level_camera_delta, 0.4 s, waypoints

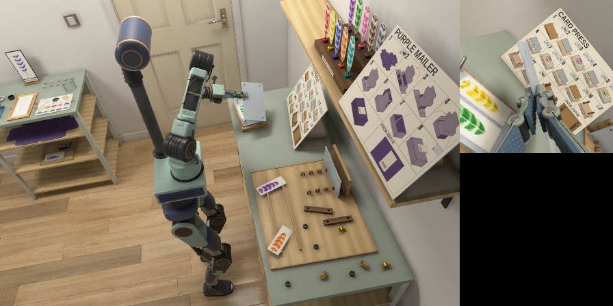R -71 1201 1511, 91 36 20, 41 -81 -42, 3. Base. Camera 1399, -9 73 67, 99 12 0

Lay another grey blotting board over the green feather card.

R461569565456488453498
